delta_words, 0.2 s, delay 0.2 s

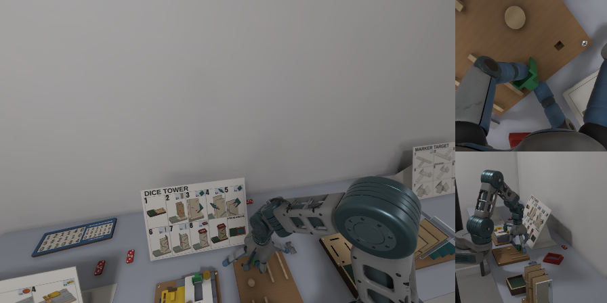R 113 728 298, 0 100 0, -18 0 98, 18, tips 0 -19 157, 124 0 138, 0 18 158, -124 0 138. Base. Camera 778, 0 58 81, 100 0 0

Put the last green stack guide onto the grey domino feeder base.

R up 7 near 1 tipaway 0 close 18t500504499i500500500m500493498r500500500
